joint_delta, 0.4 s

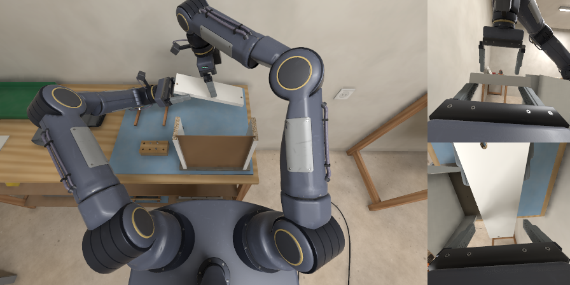R joints -20 60 32 48 -51 102 -46, 558 4 286, -1 -23 -97, 100 0 -1, 108. L joints 26 62 19 74 62 88 -132, 562 100 256, 0 -97 25, -100 0 0, 90. Torso joints 568. Base. Head 0 60. Camera 42 2 745, 50 0 -87, 0 -100 0

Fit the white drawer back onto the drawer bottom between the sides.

R501499499504498492503500 L502503502501502503498490 B500500500
